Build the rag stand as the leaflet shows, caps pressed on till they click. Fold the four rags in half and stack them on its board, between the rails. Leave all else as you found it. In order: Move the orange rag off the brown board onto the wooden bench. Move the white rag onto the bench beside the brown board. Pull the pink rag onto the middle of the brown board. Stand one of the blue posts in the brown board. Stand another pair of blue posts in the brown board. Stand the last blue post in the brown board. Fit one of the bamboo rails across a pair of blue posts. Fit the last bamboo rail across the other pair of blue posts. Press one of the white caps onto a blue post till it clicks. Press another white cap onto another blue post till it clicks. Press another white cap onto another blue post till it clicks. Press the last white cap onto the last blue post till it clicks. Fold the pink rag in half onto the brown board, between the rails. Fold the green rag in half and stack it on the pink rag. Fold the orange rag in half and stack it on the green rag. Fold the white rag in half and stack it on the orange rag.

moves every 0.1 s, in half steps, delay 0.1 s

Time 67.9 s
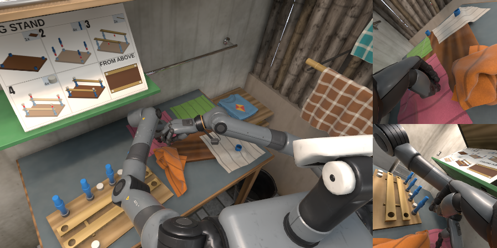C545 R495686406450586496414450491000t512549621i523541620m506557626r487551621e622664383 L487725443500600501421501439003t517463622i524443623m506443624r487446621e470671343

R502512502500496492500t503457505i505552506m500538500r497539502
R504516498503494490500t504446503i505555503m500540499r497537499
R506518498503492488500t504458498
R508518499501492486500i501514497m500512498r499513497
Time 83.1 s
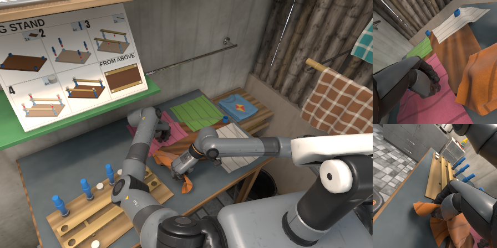C545 R511719386499600501410500456000t507535623i523543622m506553627r487551623e619661384 L487725443500600501421501439004t518463622i524443623m506443624r487446621e470671343

R503504480
hold
R507504486
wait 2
R503502482
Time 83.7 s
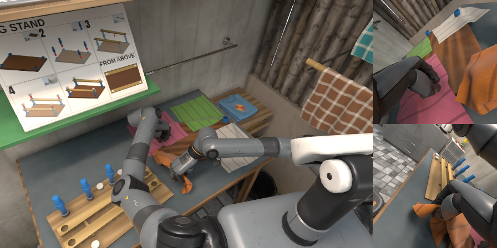C545 R510719385499600501410500456000t506536623i523542622m506553627r487551623e618661384 L487725443500600501421500439004t518463622i524443623m506443624r487446621e470671343

R499498478
R500496476
R500496476
R501498476
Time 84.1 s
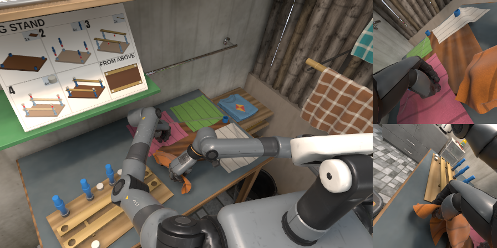C545 R509717384499600502410500456000t505536623i523542622m506553627r487551623e618661385 L487725443500600501421500439004t518464622i524443623m506443624r487446621e470671343

hold
Rt515535486
R507504482
hold
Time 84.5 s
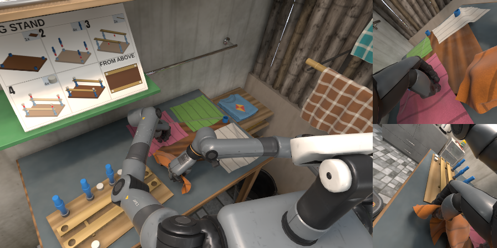C545 R508717383499600501410500457000t505536623i523542622m506553627r487551623e617661385 L487725443500600500421500439004t518464623i524443623m506443624r487446621e470671343

L500530496
hold
hold
R503498478
R500492474
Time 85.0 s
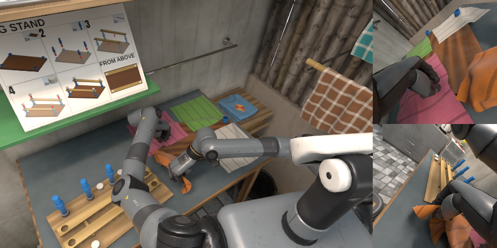C545 R509717383499600501410500457000t504536623i523542622m506553627r487551623e617661385 L487725443500600500421500439004t518464623i524443623m506443624r487446621e470671343

R498490472
R498492474
R500494476
hold
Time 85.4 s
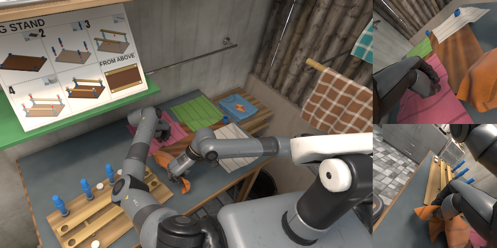C545 R508715381500600501410500457000t504537623i523541621m506553627r487550622e616661385 L487725443500600501421500439004t518464623i524443623m506443624r487446621e470671343

hold
L500532496
hold
hold
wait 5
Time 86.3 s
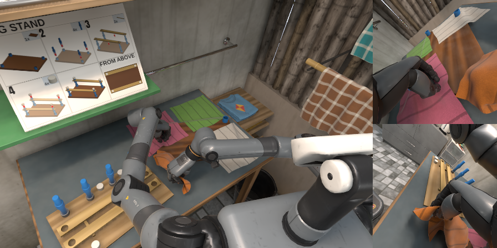C545 R507715380500600501410500457000t504537623i523540621m506554627r487550622e616661385 L487725443500600501421500439004t517464622i524443623m506443624r487446621e470671343

R503498484
R503496480
R503494478
R503494478
R503496478 L498532496
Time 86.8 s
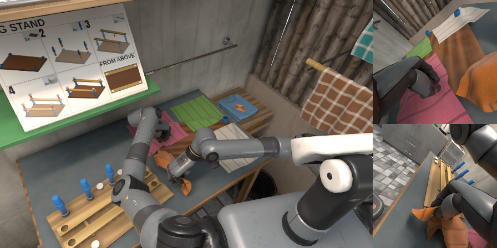C545 R508714380500600501410500457000t504539623i523538620m506554628r487550622e617660385 L487725443500600501421500439004t518464623i524443623m506443624r487446621e470671343

hold
R503498482
hold
hold
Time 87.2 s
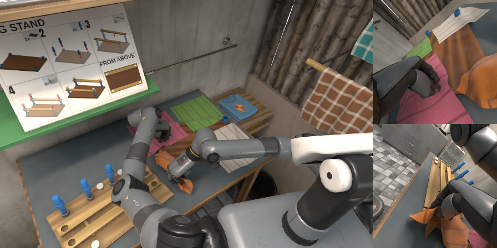C545 R508713379500600501410500457000t504539622i523537620m506554628r487550623e617660385 L487725443500600500421500439004t518464623i524443623m506443624r487446621e470671343

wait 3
R503496480
R503494476
R504492472e504494502
R504492472
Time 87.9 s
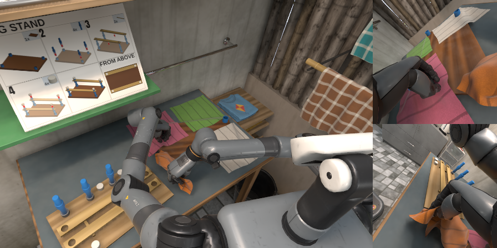C545 R508713378500600501410500457000t504539622i523537619m506554628r487550623e617660385 L487725443500600500421500439004t518464623i524443623m506443624r487446621e470671343

R504494474
hold
L500530496
hold
